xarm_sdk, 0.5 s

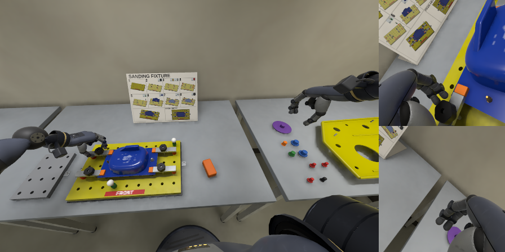R 361 -469 303, 0 0 -100, 100 -9 0, 44, tips 15 17 124, 24 77 125, 6 76 125, -10 40 66, -21 39 60. L 554 316 86, 0 0 -100, -70 71 0, 41, tips 15 -20 124, 24 -77 126, 6 -75 125, -10 -40 66, -21 -39 59. Base. Head -14 46. Camera 127 -19 599, 67 -16 -72, -24 -97 0
right.set_servo_cartesian([360.7, -468.7, 303.1, 180.0, 0.0, 84.8])
right.set_gripper_position(390)
right.move_thumb(14.8, 17.3, 124.4)
right.move_index(23.9, 76.6, 125.2)
right.move_middle(5.8, 76.1, 125.5)
right.move_ring(-9.8, 40.4, 66.0)
right.move_little(-21.0, 38.7, 59.9)
left.set_servo_cartesian([553.7, 316.1, 86.4, 179.9, 0.0, -135.3])
left.set_gripper_position(365)
left.move_thumb(15.3, -19.5, 124.4)
left.move_index(24.2, -76.8, 125.6)
left.move_middle(5.9, -74.8, 125.2)
left.move_ring(-9.9, -40.2, 66.1)
left.move_little(-21.0, -39.0, 59.5)
base.move(0.0, 0.0, 0.0)
head.move(-13.7, 46.1)

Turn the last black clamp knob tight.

right.set_servo_cartesian([361.1, -468.7, 302.8, 180.0, 0.0, 84.8])
right.set_gripper_position(388)
right.move_thumb(14.5, 16.7, 124.4)
right.move_index(23.9, 77.0, 125.2)
right.move_middle(5.8, 76.8, 125.4)
right.move_ring(-9.9, 39.8, 65.3)
right.move_little(-20.7, 38.6, 59.9)
left.set_servo_cartesian([557.1, 312.8, 83.4, 179.9, -0.1, -135.3])
left.set_gripper_position(355)
left.move_thumb(15.3, -19.9, 124.4)
left.move_index(24.2, -74.6, 125.6)
left.move_middle(6.0, -73.6, 125.2)
left.move_ring(-9.9, -40.1, 65.8)
left.move_little(-20.7, -39.0, 59.5)
base.move(0.1, 0.0, 0.0)
head.move(-13.6, 46.1)
